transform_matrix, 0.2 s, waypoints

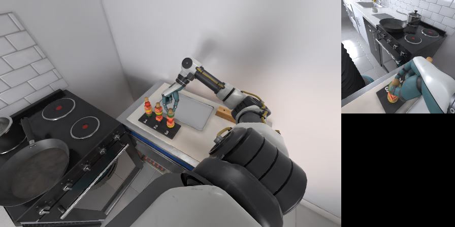R 370 -352 192, -37 31 -88, 64 77 0, 8, tips 16 30 125, 16 61 126, 7 45 63, -10 43 56, -22 42 50. Base. Head -43 50. Camera 47 -58 688, 47 -43 -77, -68 -73 0
matrix: -0.677 0.636 -0.371 0.370 0.556 0.772 0.309 -0.352 0.483 0.003 -0.876 0.192; gripper: 0.008; thumb: 0.016 0.030 0.125; index: 0.016 0.061 0.126; middle: 0.007 0.045 0.063; ring: -0.010 0.043 0.056; little: -0.022 0.042 0.050
base: 0.000 0.000 0.000
head: -0.745 0.880

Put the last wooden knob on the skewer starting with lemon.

matrix: -0.676 0.636 -0.372 0.370 0.556 0.772 0.308 -0.352 0.483 0.002 -0.876 0.193; gripper: 0.000; thumb: 0.017 0.039 0.122; index: 0.017 0.052 0.123
